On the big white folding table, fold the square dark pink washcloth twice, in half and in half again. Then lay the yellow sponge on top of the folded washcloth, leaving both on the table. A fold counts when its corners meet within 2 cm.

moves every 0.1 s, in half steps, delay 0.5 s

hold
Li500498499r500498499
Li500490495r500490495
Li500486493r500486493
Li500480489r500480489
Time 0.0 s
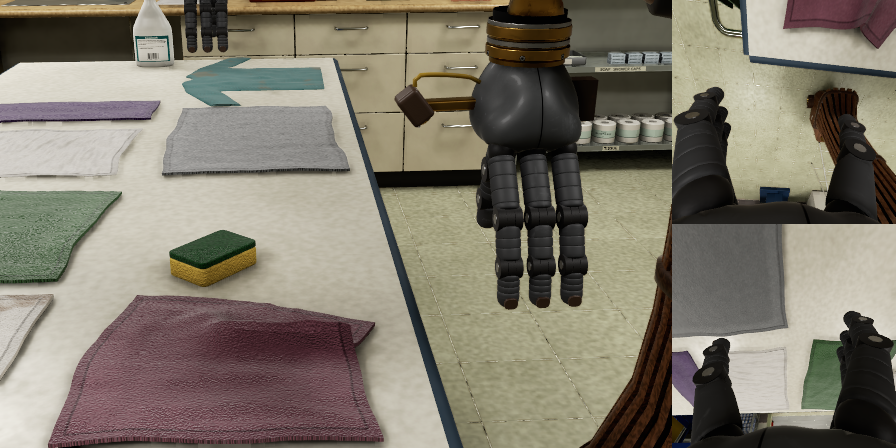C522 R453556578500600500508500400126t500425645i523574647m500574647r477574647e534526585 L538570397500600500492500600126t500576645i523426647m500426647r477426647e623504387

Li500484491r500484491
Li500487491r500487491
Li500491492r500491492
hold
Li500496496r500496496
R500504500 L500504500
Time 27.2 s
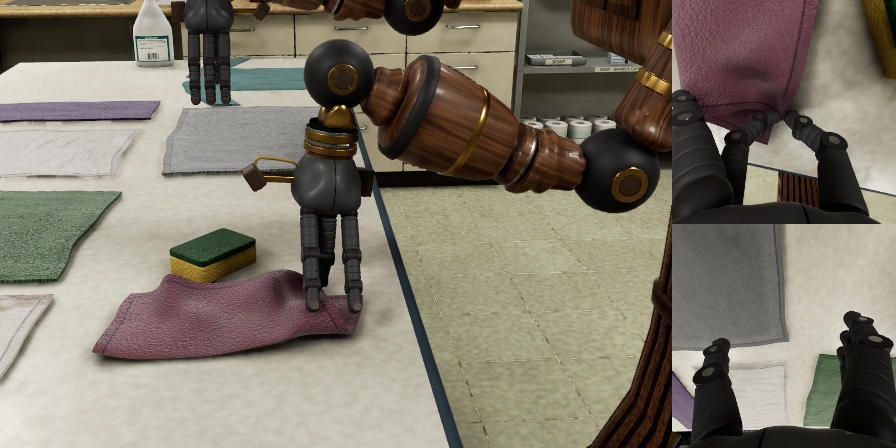C522 R453576578500600500508500400126t500425645i523574647m500574647r477574647e534546585 L497609464487599492477505597000t500509646i523403634m500491648r477403634e584581475

hold
Li500503502r500506503
hold
Lr500505502
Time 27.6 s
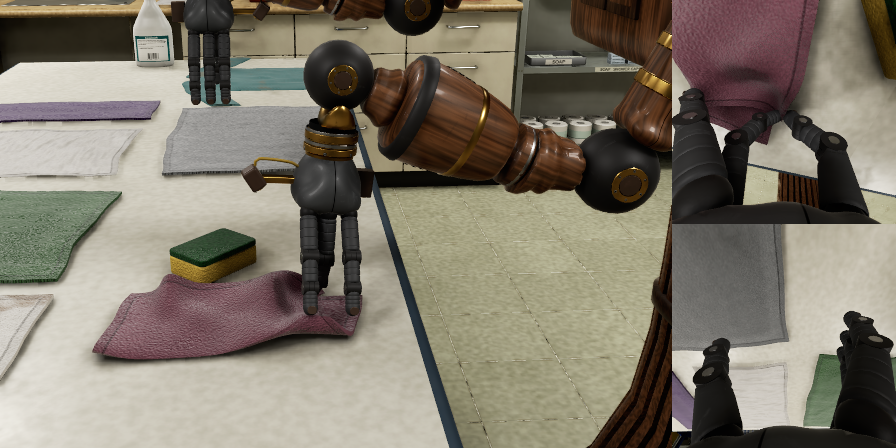C522 R453576578500600500508500400126t500425645i523574647m500574647r477574647e534546585 L497609464487599492477505597000t500509646i523409639m500491647r477409638e584581475

Lr500504502
L504490500499500503500
L509476500497500506500
L518472500493500508500
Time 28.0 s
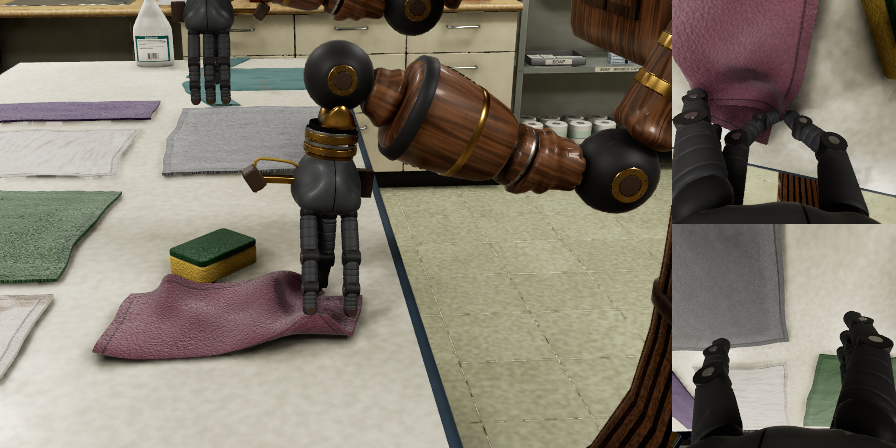C522 R453576578500600500508500400126t500425645i523574647m500574647r477574647e534546585 L497609464487599492477505597000t500509646i523412641m500491648r477417643e584581475

L527478500493500508500
L522488500496500505500
hold
hold
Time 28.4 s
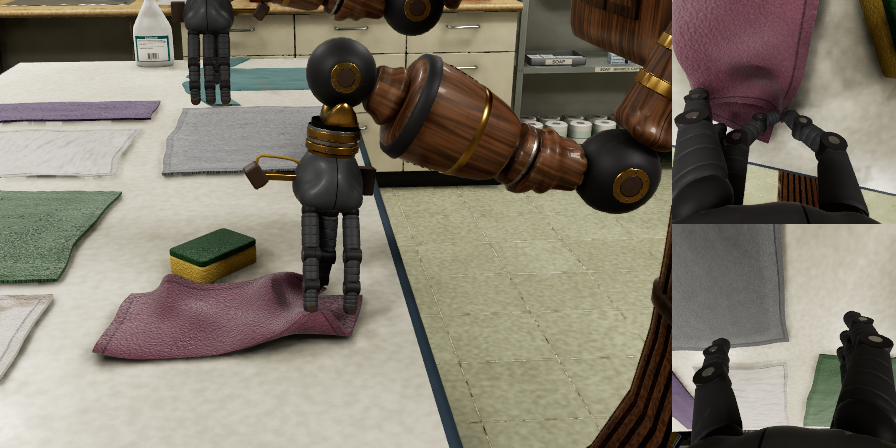C522 R453576578500600500508500400126t500425645i523574647m500574647r477574647e534546585 L497607464486599491477505597000t500508646i523413641m500491647r477422645e585581475

hold
hold
hold
L509500500499504503500
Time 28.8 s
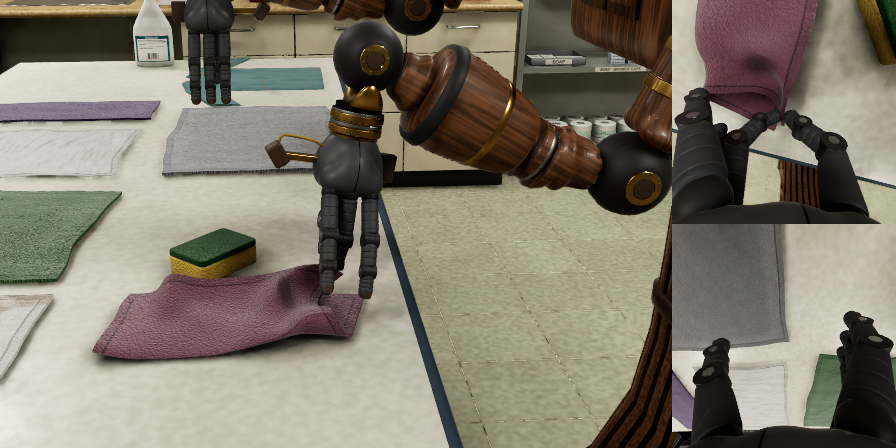C522 R453576578500600500508500400126t500425645i523574647m500574647r477574647e534546585 L502603463481597487477508597000t500508646i523413641m500491647r477422645e590582479

L517502498497510504500
L525502496497514504500
L529504496498518505500
L527508495497516506500
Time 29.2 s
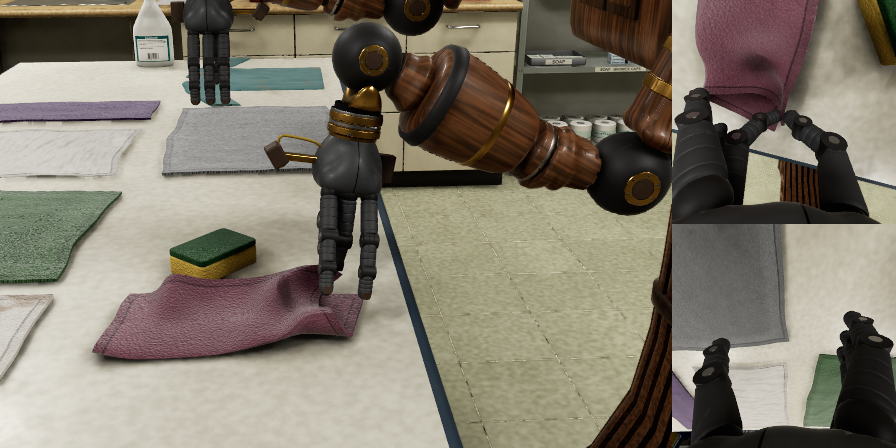C522 R453576578500600500508500400126t500425645i523574647m500574647r477574647e534546585 L501603463482597487477508597000t500508646i523413641m500491647r477422645e590582479

L522514495496512505500
L515518499
L507518501497502499500
L502512499
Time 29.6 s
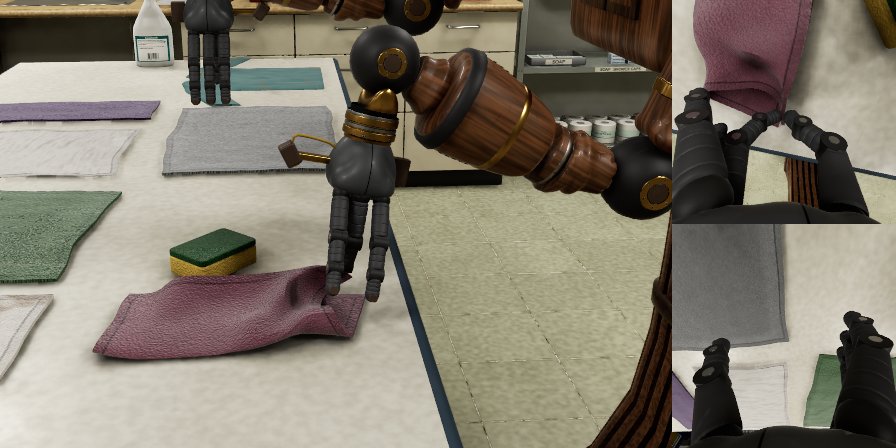C522 R453576578500600500508500400126t500425645i523574647m500574647r477574647e534546585 L505604463478597488485509598000t500508646i523413641m500491647r477422645e594584479

hold
hold
hold
hold
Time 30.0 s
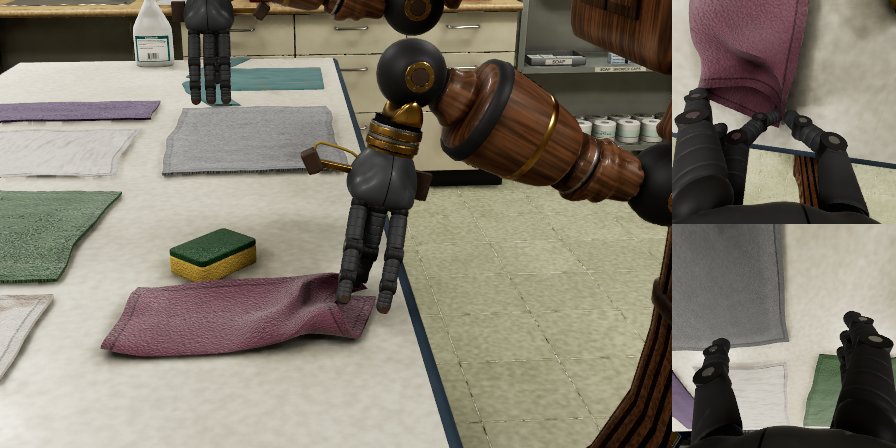C522 R453576578500600500508500400126t500425645i523574647m500574647r477574647e534546585 L509608462475596487492511599000t500508646i523413641m500491647r477422645e602586479

L501498502t500468479m500546465
L501496502t500481487i500496497m500533478r500494497
L502494499t500507498i500492495m500502495r500486492
L502490499t500526499i500486489m500477499r500477485
L504478500t500529500i500487490m500472500
L504468500500502500500t500528500m500471501
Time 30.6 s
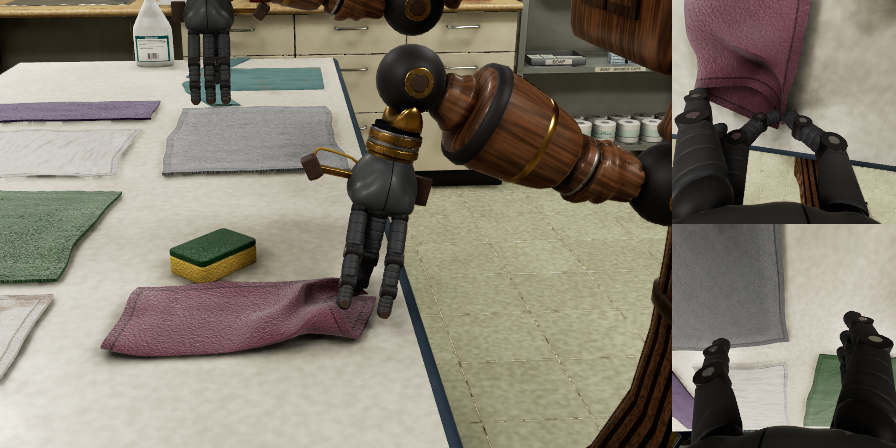C522 R453576578500600500508500400126t500425645i523574647m500574647r477574647e534546585 L509608462475596487492512599000t500508646i523413641m500491648r477422645e602586479

L501464493497508499500t500514500i500495496m500486500r500494495
L499466485494516497500t500505500m500496500
L496474479490524494500m500501500
L494484476487528493500t500499500
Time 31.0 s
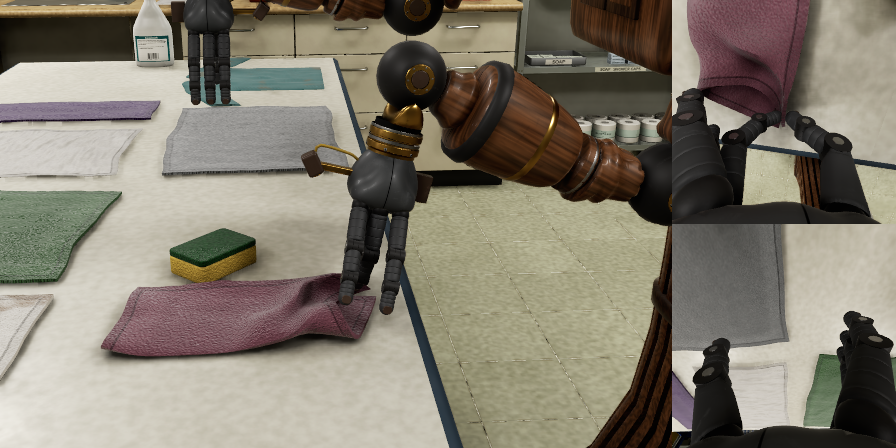C522 R453576578500600500508500400126t500425645i523574647m500574647r477574647e534546585 L509607462475596486492512599007t500514644i523407637m500489645r477410639e602586479

L493490474488530495500
L492492472488530495500
L493492474487530493500
L493490474488530495500
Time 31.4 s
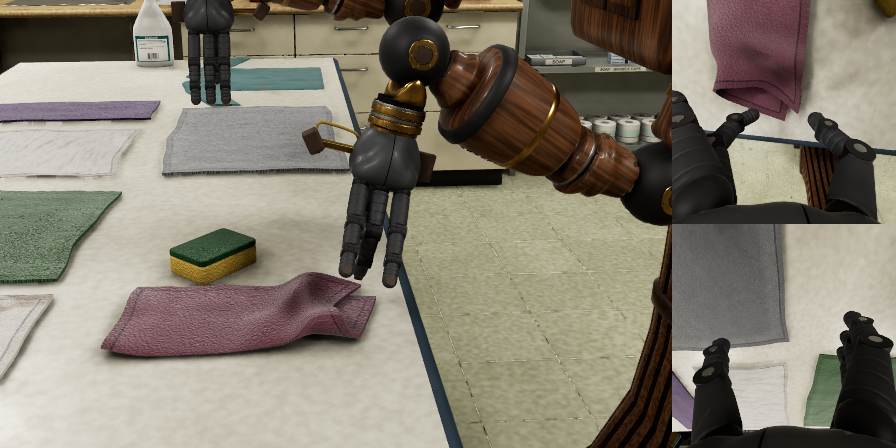C522 R453576578500600500508500400126t500425645i523574647m500574647r477574647e534546585 L510600461475596486498514599057t500538645i523398629m500463646r477398630e599585477

L494492476488526495500
L495494478489524497500
L496496484494518497500
L497496490496510497500
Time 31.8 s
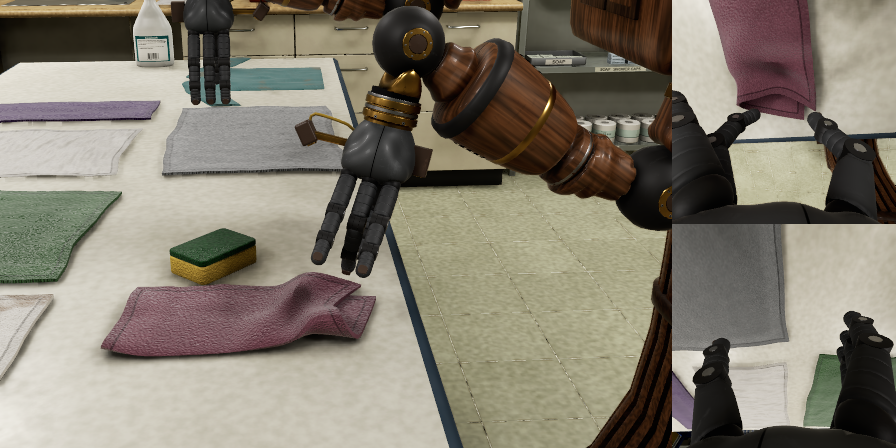C522 R453576578500600500508500400126t500425645i523574647m500574647r477574647e534546585 L508597455476595483521523595055t500537645i523397629m500464646r477397629e596585471

L500496496497506499500
hold
hold
hold
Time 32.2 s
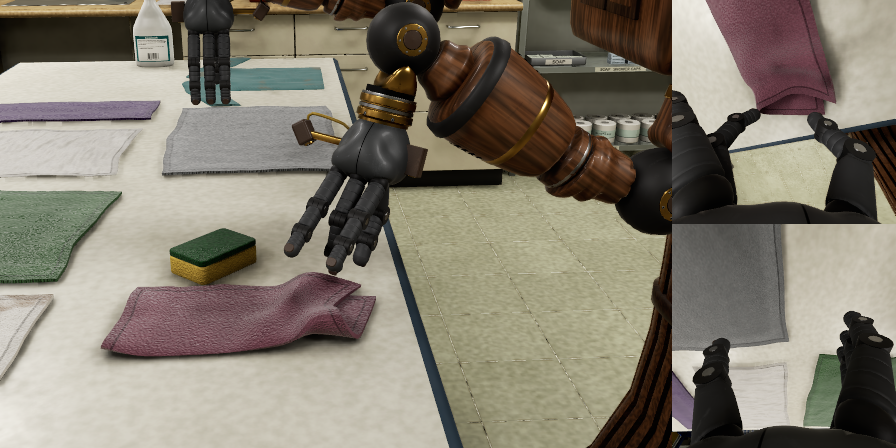C522 R453576578500600500508500400126t500425645i523574647m500574647r477574647e534546585 L507596450476595479541529586055t500537645i523397629m500464646r477397629e595584466

L498510501496504502500
L498524501493508504500
L498536501490514507500
L497540499488516508500
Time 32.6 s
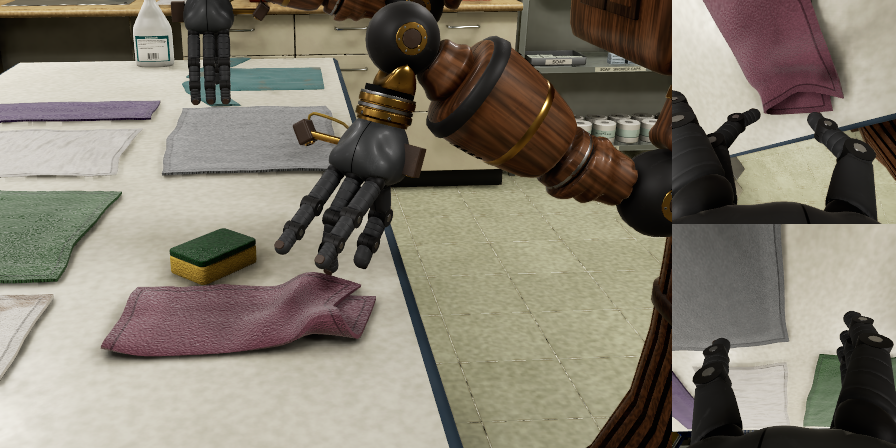C522 R453576578500600500508500400126t500425645i523574647m500574647r477574647e534546585 L506595448476595479546531583055t500537645i523397629m500464646r477397629e594584465

L497540499489512506500
L498534501495506503500
L500522500504502498500
L498510496512498494500
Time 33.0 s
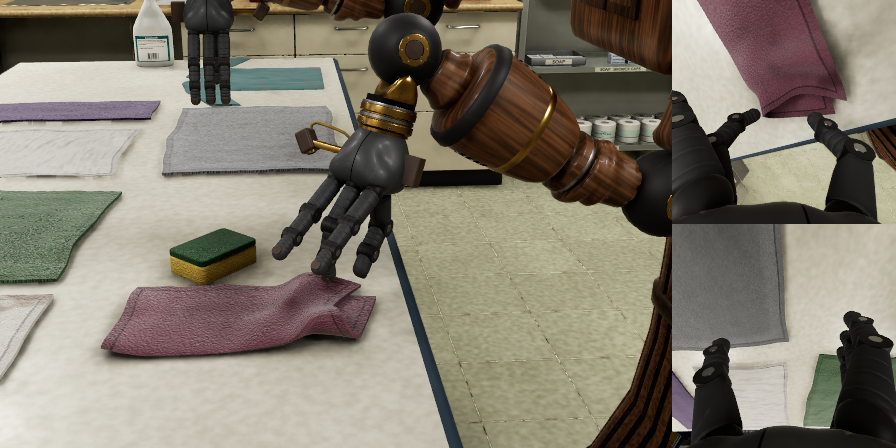C522 R453576578500600500508500400126t500425645i523574647m500574647r477574647e534546585 L506599448473593477549534580055t500537645i523397629m500464646r477397629e596584466

L498510492520494487500
L498512492525492483500
L498512492525492483500t500502501
L499512494523492484500t500503501
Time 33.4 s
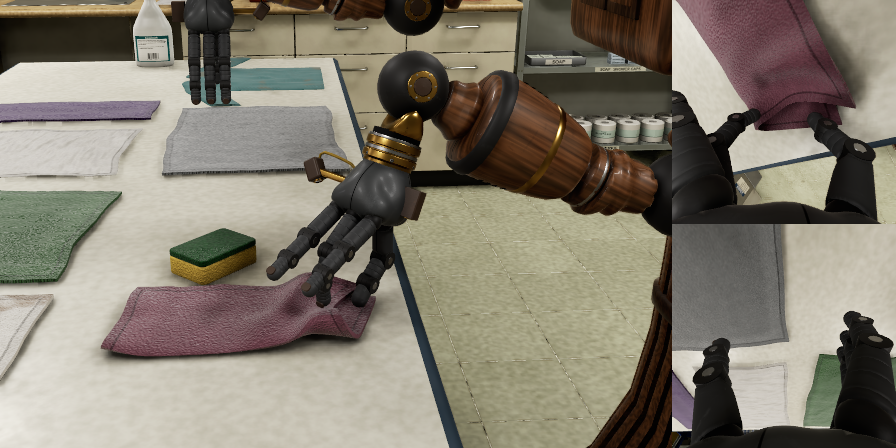C522 R453576578500600500508500400126t500425645i523574647m500574647r477574647e534546585 L505607448468591474554540574054t500536645i523397629m500464646r477397629e603586470

L500510496519494488500
L501506497512496494500t500504501m500501500
L501504497507498496500
Lt500504501
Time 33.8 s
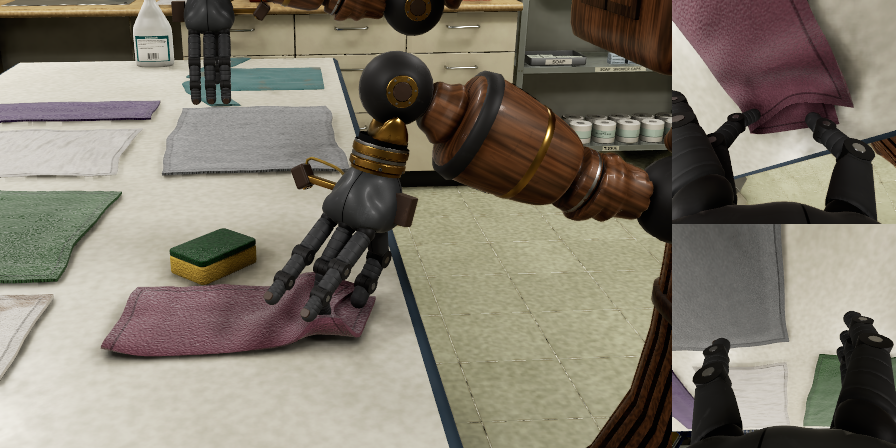C522 R453576578500600500508500400126t500425645i523574647m500574647r477574647e534546585 L505608447478597487553523581053t500535644i523397629m500464646r477397629e598584461

Lt500504501
hold
Lt500508500m500496500
L504504498499494498500t500516500m500487500
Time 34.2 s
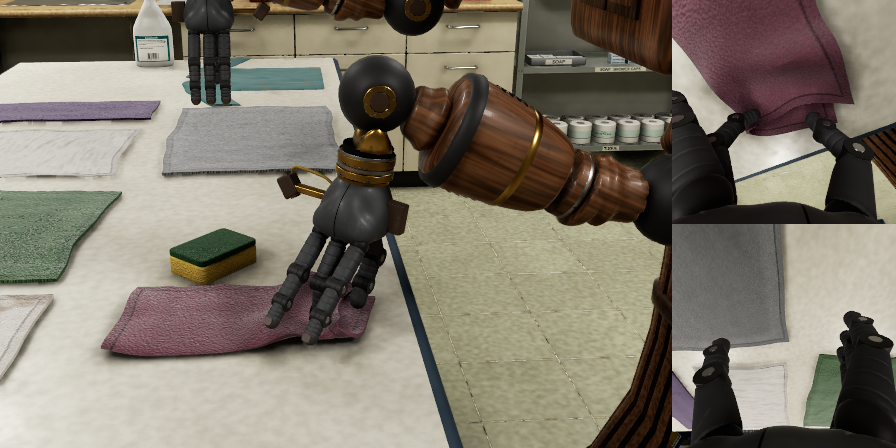C522 R453576578500600500508500400126t500425645i523574647m500574647r477574647e534546585 L505609447486599498552509585053t500535645i523397629m500465646r477397629e594581453

L503504496499490498500t500518500m500485500
L503504494500486500500t500517500m500486500
L504504491500484500500t500514499m500494500
L504504491500484500500m500501500
L504506491500484500500t500506499m500504500
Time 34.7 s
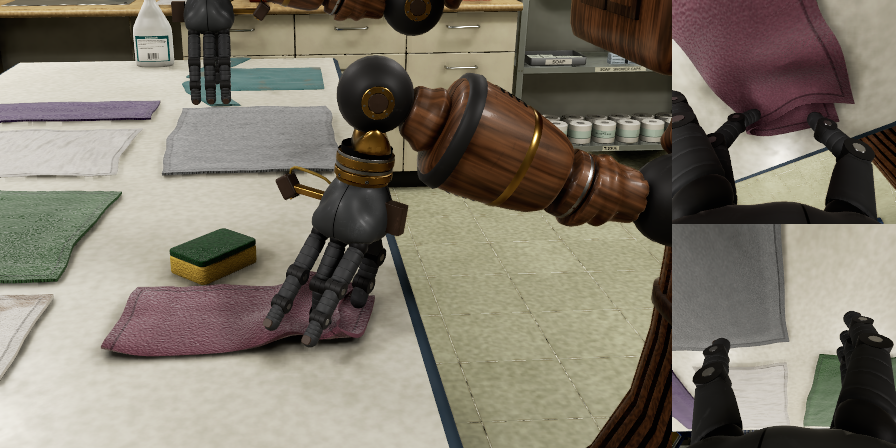C522 R453576578500600500508500400126t500425645i523574647m500574647r477574647e534546585 L505609447486599499551508586057t500538645i523397629m500464646r477397629e593581452

L505504493499484498500t500503499
L505504493499484498500t500500499
Lt500498500
Lt500495501
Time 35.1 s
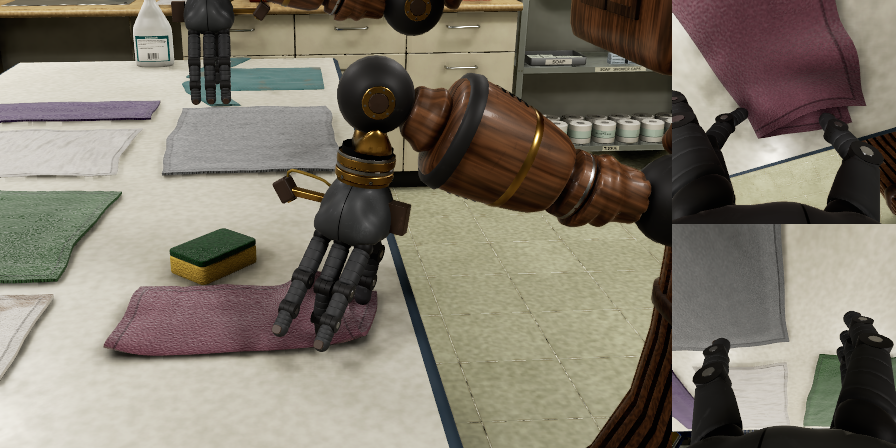C522 R453576578500600500508500400126t500425645i523574647m500574647r477574647e534546585 L505609445487599498542507590085t500553645i523397629m500450647r477397629e594581451

Lt500494501
Lt500492502
Lt500492501
Lt500492501
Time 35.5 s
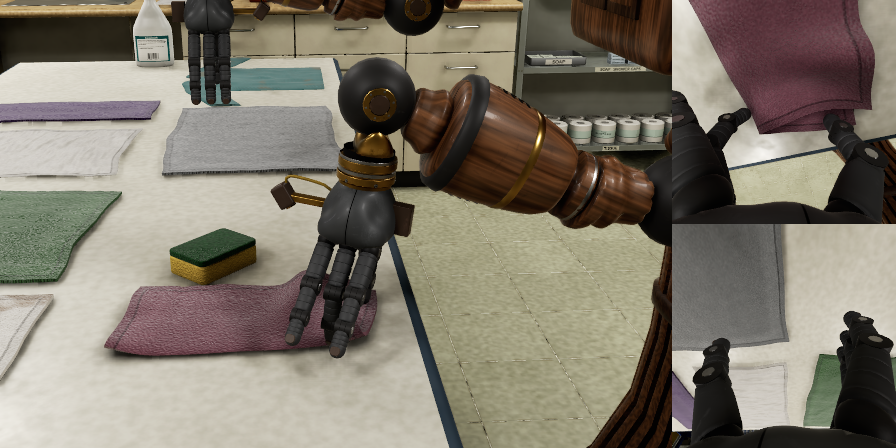C522 R453576578500600500508500400126t500425645i523574647m500574647r477574647e534546585 L506610444488599497532506595086t500557644i523397629m500453647r477397629e594581450

Lt500492501
hold
Lt500494501
Lt500495500
Lt500497500m500503500
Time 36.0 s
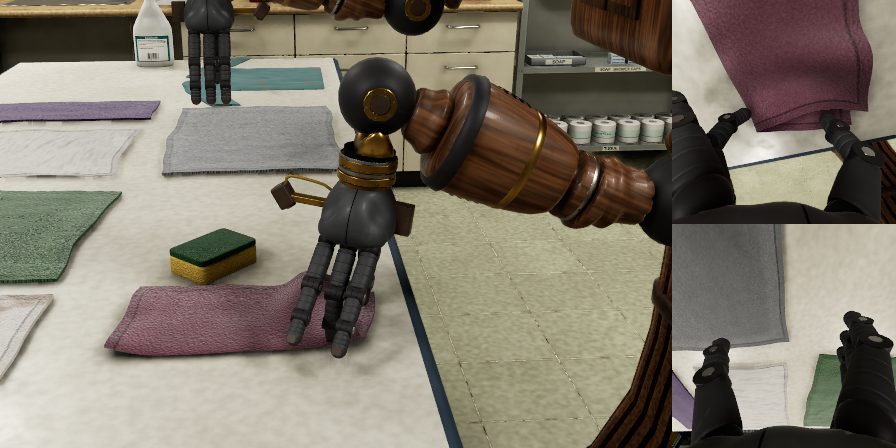C522 R453576578500600500508500400126t500425645i523574647m500574647r477574647e534546585 L506609444488599498532506595080t500551645i523397629m500454647r477397629e594581449

L501500502490500503500t500491500m500512500
L504494507479500507500t500490500
L506492515472502510500t500489500m500512500
L506492520467504510500t500496499m500506499
L505494518472504510500t500483497i500502502m500526494r500504503
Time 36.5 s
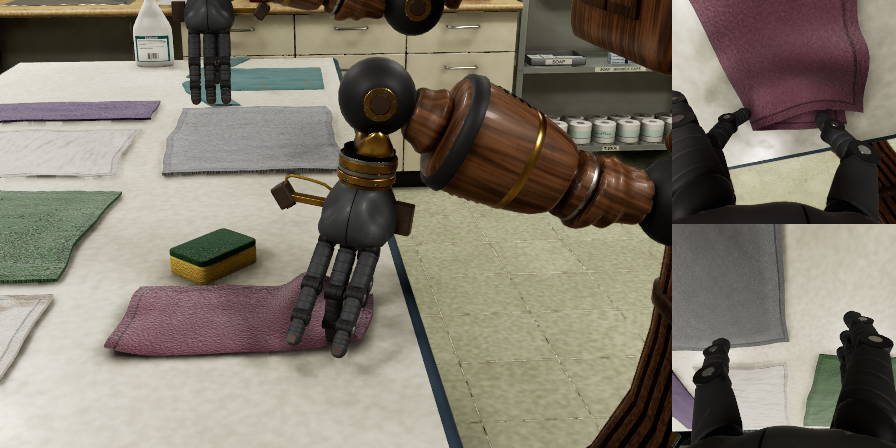C522 R453576578500600500508500400126t500425645i523574647m500574647r477574647e534546585 L506609444488599498532506595075t500546645i523397629m500454647r477397629e594581449

L504496512479504507500t500495500i500500499m500504500r500501500
L504498507488504504500t500489498i500501501m500515497r500502502
L501498506493504504500t500502501i500499499m500491502r500497498
L501500506495506503500i500497497
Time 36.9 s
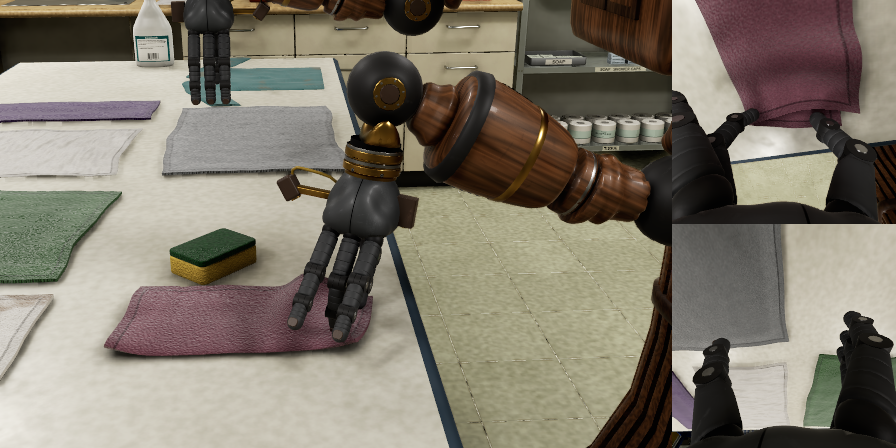C522 R453576578500600500508500400126t500425645i523574647m500574647r477574647e534546585 L507608445483598486532519593056t500538645i523397629m500464647r477397629e596583458

L503500510496506500500i500498498m500491502
L504500507494504501500i500498498
L502500508496504502500t500503501i500497497
L500504504506506499500
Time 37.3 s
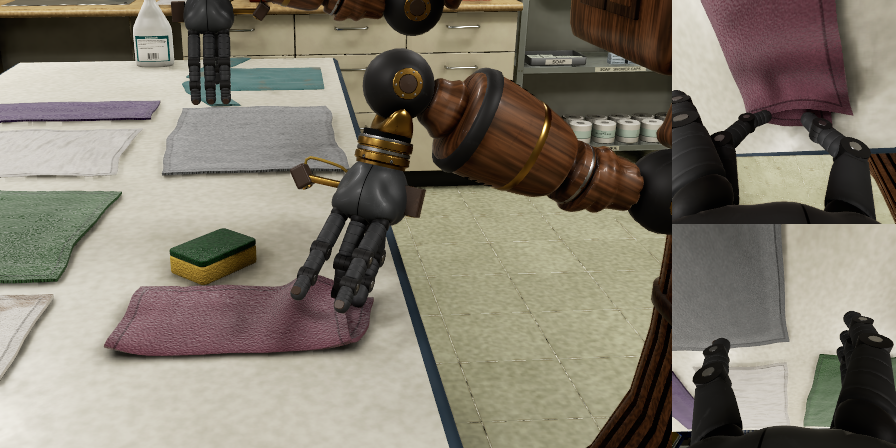C522 R453576578500600500508500400126t500425645i523574647m500574647r477574647e534546585 L507607448477593472533535588034t500529644i523400631m500477645r477399630e599585471

L500508500517506494500t500503501
L498510496523502488500t500503501
L498510496527500486500t500504501
L498510496528500488500
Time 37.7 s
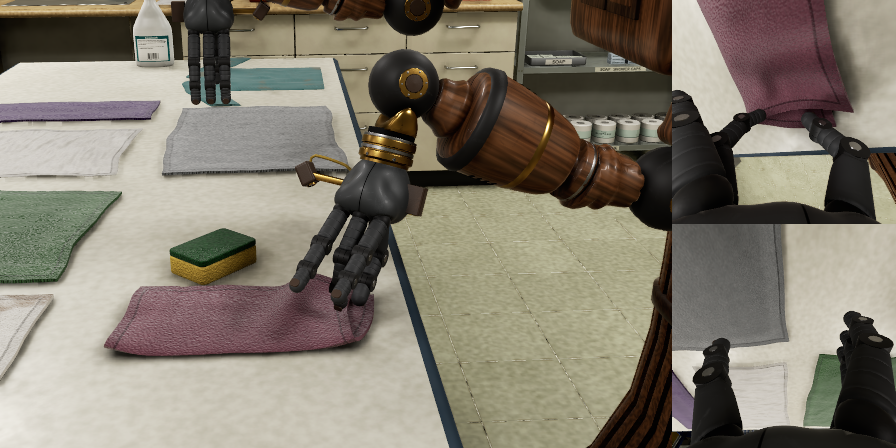C522 R453576578500600500508500400126t500425645i523574647m500574647r477574647e534546585 L507607449475592469536539585041t500530644i523400631m500471646r477398629e601586475

L500510496526500489500t500505501
L500508496516500492500
Lt500506501
L503504501502500499500
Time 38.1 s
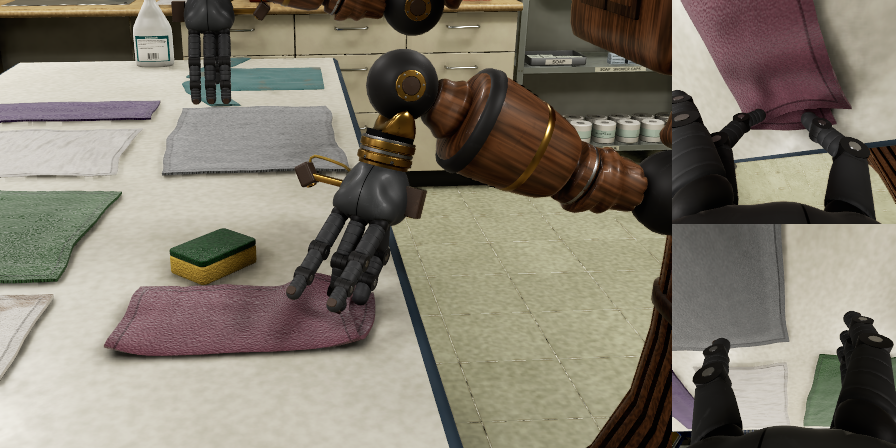C522 R453576578500600500508500400126t500425645i523574647m500574647r477574647e534546585 L507608450478595479541529587041t500530645i523400631m500471646r477398629e599585468

hold
Lm500499501
L500504500m500498501
L499504498500498500500t500514500m500489500
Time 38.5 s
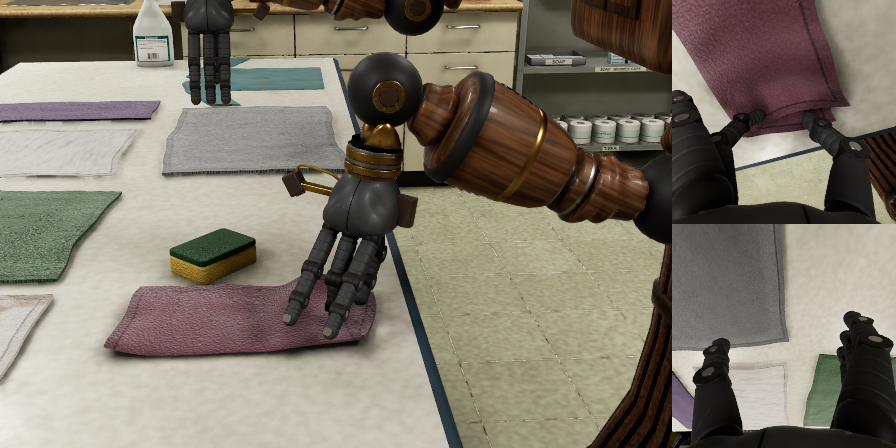C522 R453576578500600500508500400126t500425645i523574647m500574647r477574647e534546585 L507609449486599495542511590042t500531645i523400631m500471646r477398629e595583457

L501504497500492500500t500525500m500477500
L502504495500488500500t500532498m500470499
L503504494502486499500t500531497m500472498
L503506492502484499500t500525496m500485498
L503506492499484498500m500501500
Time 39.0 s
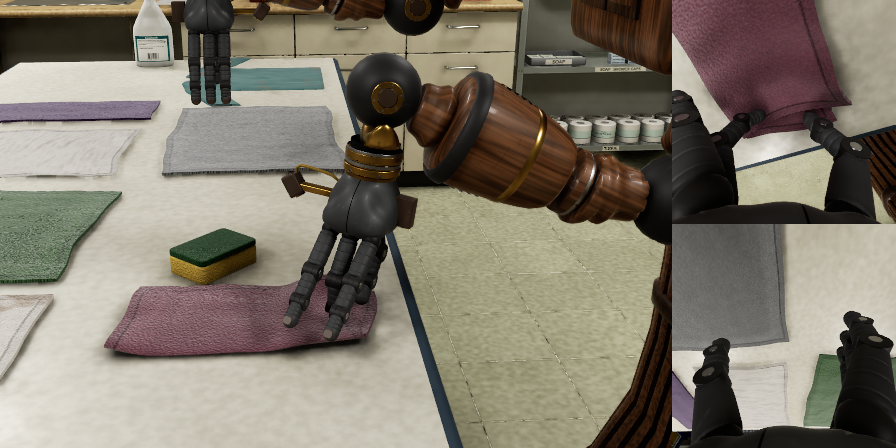C522 R453576578500600500508500400126t500425645i523574647m500574647r477574647e534546585 L507609449486599496542510590043t500532645i523400631m500471647r477398629e595583456

R500500500 L503504492499486498500t500508498m500508501
L503504494500486500500t500502500m500509501
L503502494500488500500t500497501
L503502492500490500500t500493502
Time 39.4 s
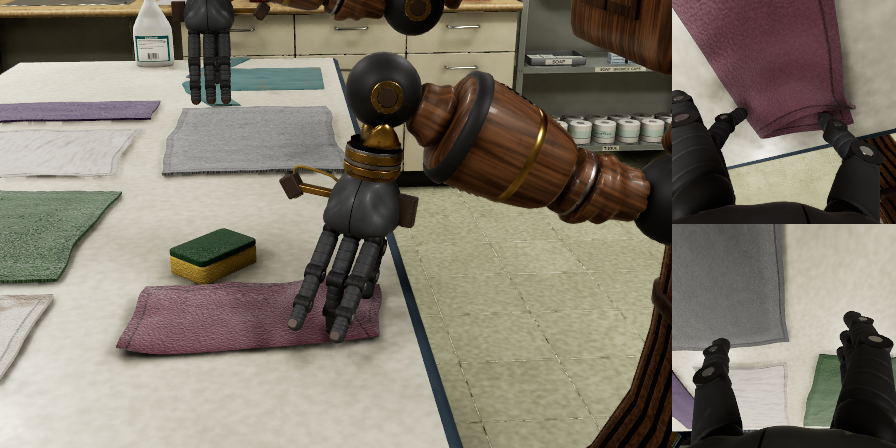C522 R453576578500600500508500400126t500425645i523574647m500574647r477574647e534546585 L507609449486599496535508593092t500555645i523400631m500445646r477398629e595582455

L502502490500490500500t500490503
L503502492500490500500t500488503
L503502492500490500500t500487502
L503502492498490501500t500487502
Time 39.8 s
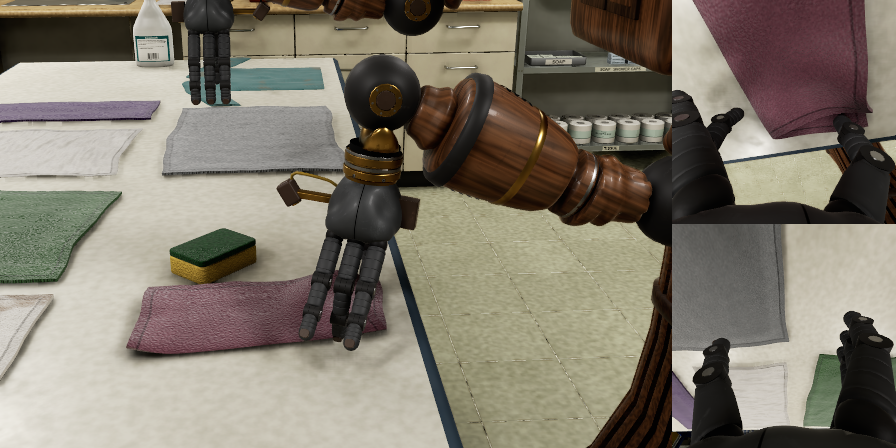C522 R453576578500600500508500400126t500425645i523574647m500574647r477574647e534546585 L508610447488599496524507597104t500569642i523400631m500447646r477398629e595582453

L503504492497492499500t500488501
L503504492499494498500t500490501
L503504492500496500500t500492500
Lt500493500
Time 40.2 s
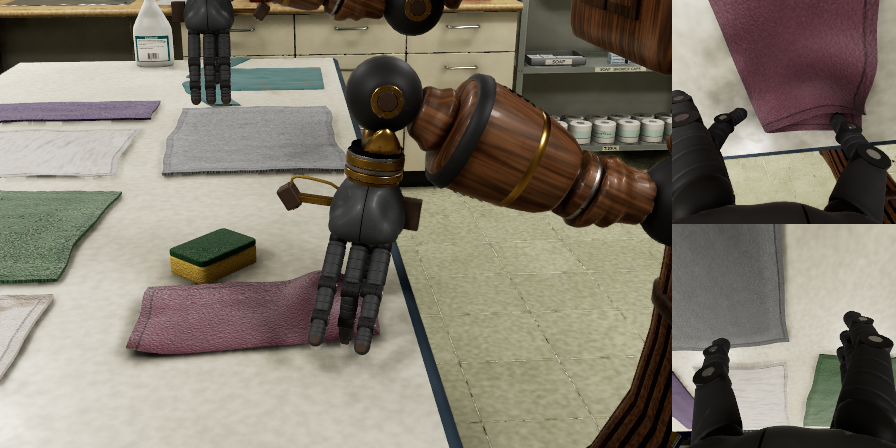C522 R453576578500600500508500400126t500425645i523574647m500574647r477574647e534546585 L508609445488599496518506598097t500563643i523400631m500449646r477398629e596582452

hold
L500502500497498499500
L500502500t500498500
hold
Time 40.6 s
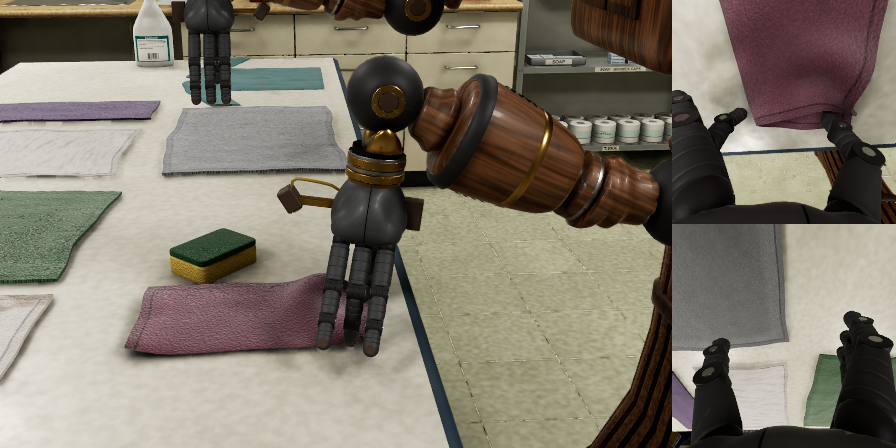C522 R453576578500600500508500400126t500425645i523574647m500574647r477574647e534546585 L509609444489599496512506599086t500553645i523400631m500449646r477398629e596581450

L501500497t500501501
L504490498t500502501
L504478500498504501500t500503501
L505468502496510505500t500503500
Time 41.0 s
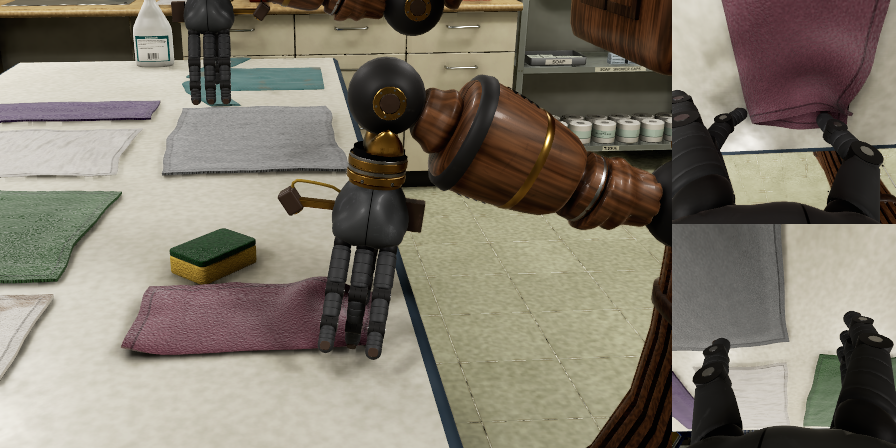C522 R453576578500600500508500400126t500425645i523574647m500574647r477574647e534546585 L509609444489599496511505599081t500548645i523399631m500449646r477398629e596581450

L508464503495518507500t500503500
L509466504493524508500
L509470504492526506500t500502500
L509474504492524506500
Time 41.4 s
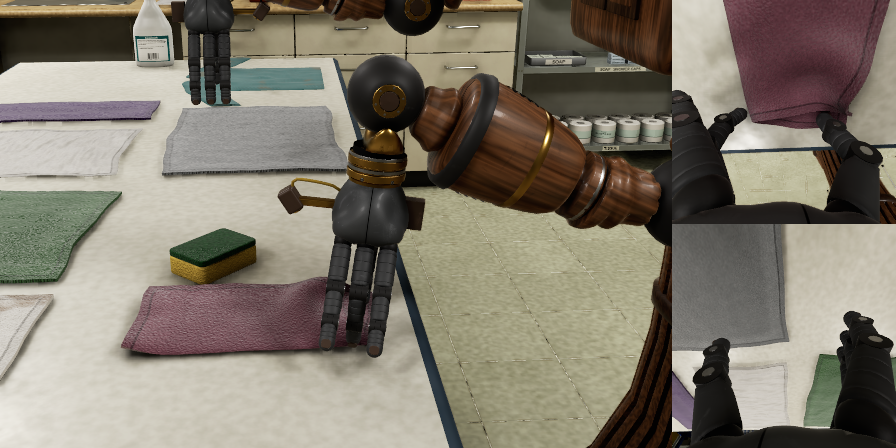C522 R453576578500600500508500400126t500425645i523574647m500574647r477574647e534546585 L509609444489599495511506599082t500548645i523399631m500449646r477398629e596581450

L506478503495520507500
L505484504496516505500
L504488503497510504500
hold
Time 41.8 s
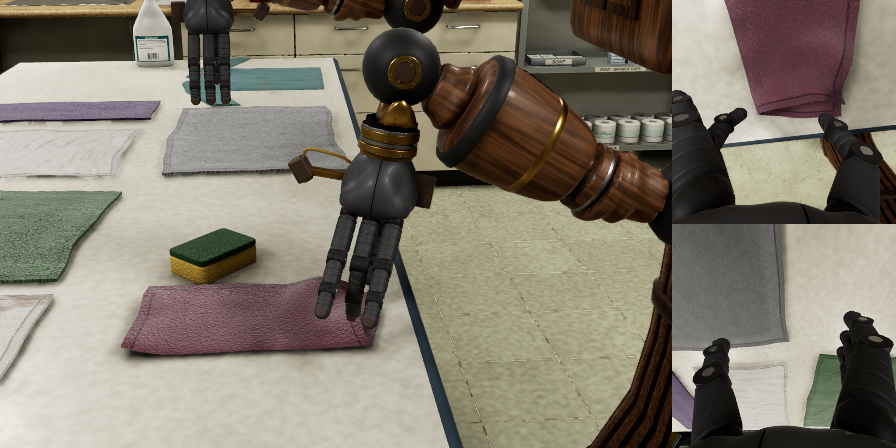C522 R453576578500600500508500400126t500425645i523574647m500574647r477574647e534546585 L511602444483598493523511597085t500551645i523399631m500449646r477398629e597581449

hold
hold
Lt500502500i500498499m500499501r500501501
Lt500508501i500505504m500493501r500508506
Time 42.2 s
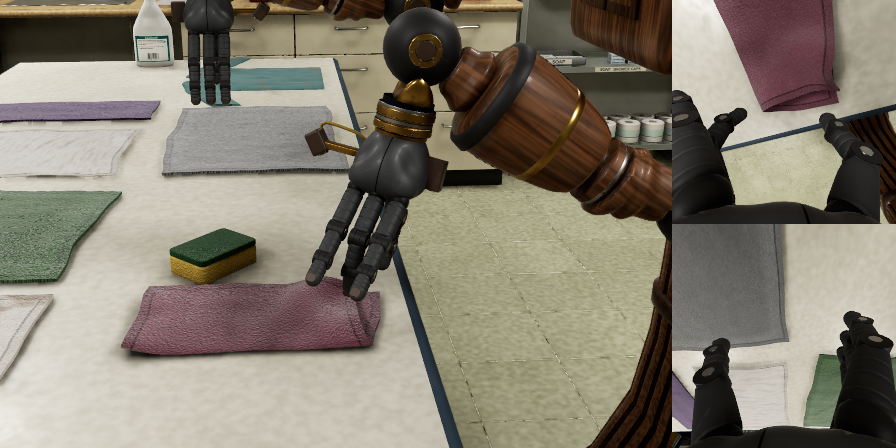C522 R453576578500600500508500400126t500425645i523574647m500574647r477574647e534546585 L512597445478597492537516591086t500552645i523399631m500449646r477398629e600582448

Lt500515502i500513510m500489502r500515511
Lt500517501i500522514m500482500r500523514
Lt500515499i500521512m500487500r500522512
Lt500510499m500488499
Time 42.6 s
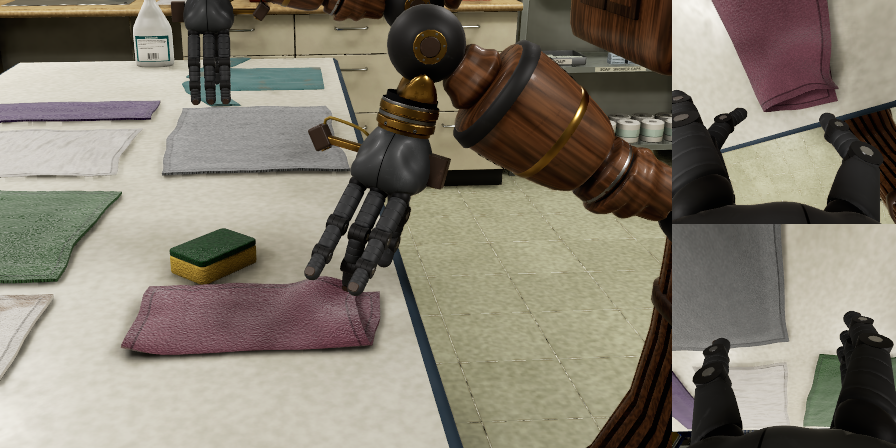C522 R453576578500600500508500400126t500425645i523574647m500574647r477574647e534546585 L512596445477597492538517591086t500552645i523399631m500449646r477398629e600582448

Lt500507498i500509503m500494499
Lr500503501
hold
L502500499498504501500t500493499i500509500m500508500r500509500
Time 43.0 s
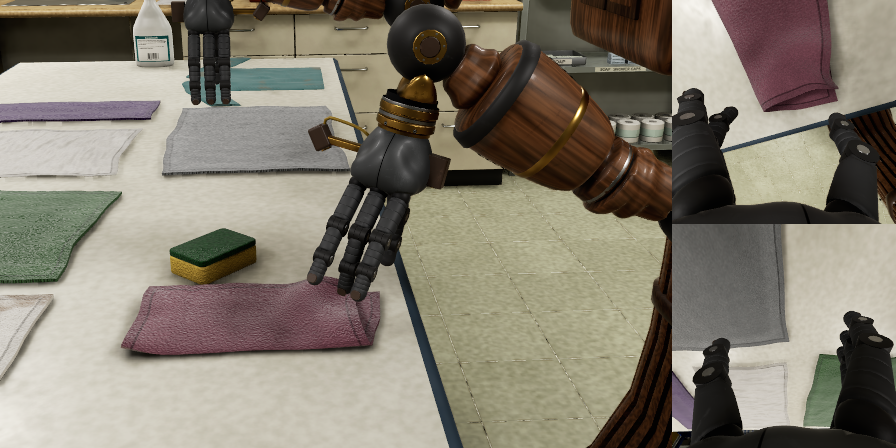C522 R453576578500600500508500400126t500425645i523574647m500574647r477574647e534546585 L512596445477597492538517591114t500567647i523414641m500434648r477415641e600582448

L503500501498510501500t500488500i500513500m500512500r500512500
L504500503496516500500i500512500m500511500r500512500
L505500504492522502500t500491500i500512500m500510500r500511500
L505500506493526504500t500493500i500511500m500510500r500511500
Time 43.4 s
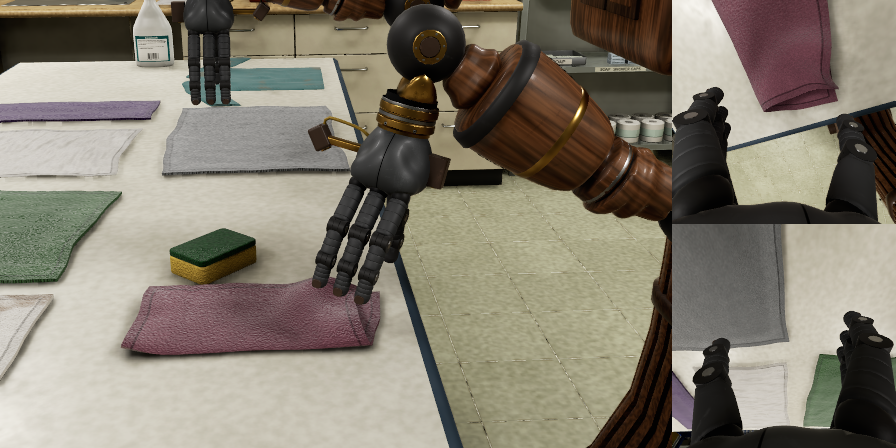C522 R453576578500600500508500400126t500425645i523574647m500574647r477574647e534546585 L512596445477597492538517591126t500574645i523426646m500426647r477426647e600582448

L507500505493530504500t500494500i500505500m500510500r500504500
L506502503491532505500t500494500i500505500m500503500r500504500
L506502503491532505500t500494500i500502500m500503500r500503500
L507502505490532503500t500497501i500505500m500503500r500505500
